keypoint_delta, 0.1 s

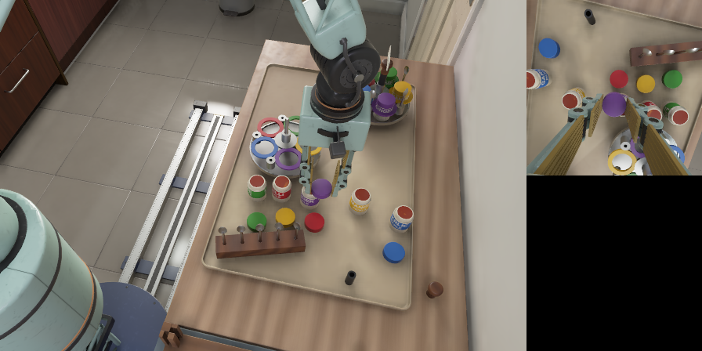R 128 754 518, 1 100 -1, -99 2 15, 44. Camera 1684, 0 81 58, 100 0 0

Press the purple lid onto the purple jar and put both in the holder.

R487505514486501503506499500
